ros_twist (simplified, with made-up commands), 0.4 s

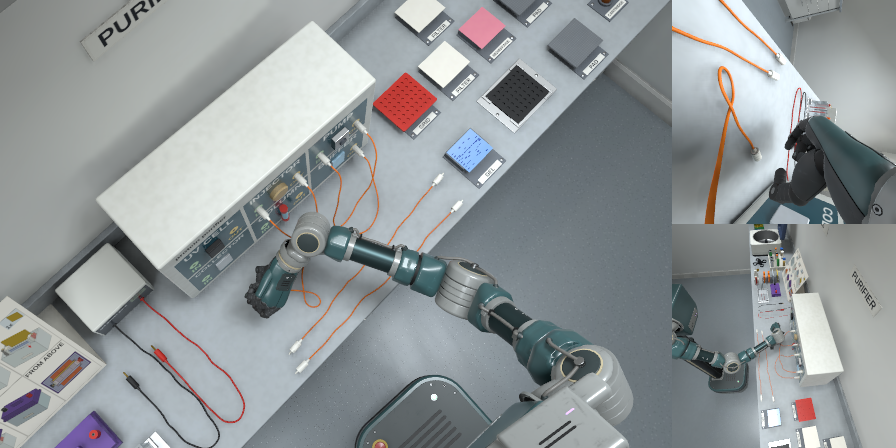R 596 117 54, 52 46 -72, -73 68 -9, 18, tips 17 23 106, 17 68 108, 6 44 74, -10 40 66, -22 39 59. Base. Camera 292 161 1483, 20 -19 -96, -65 -76 1

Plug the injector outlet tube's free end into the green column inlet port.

twist: {linear: {x: 0.006, y: -0.007, z: -0.049}, angular: {x: 0.29, y: 0.00, z: 0.15}}
gripper: {position: 0.015}
thumb: {thumb_x: 0.001, thumb_y: 0.006, thumb_z: 0.000}
index: {index_x: 0.000, index_y: -0.003, index_z: -0.001}
middle: {middle_x: 0.000, middle_y: 0.000, middle_z: 0.000}
ring: {ring_x: 0.000, ring_y: 0.000, ring_z: 0.000}
little: {little_x: 0.000, little_y: 0.000, little_z: 0.000}
cmd_vel: {linear: {x: 0.000, y: 0.000}, angular: {z: 0.000}}
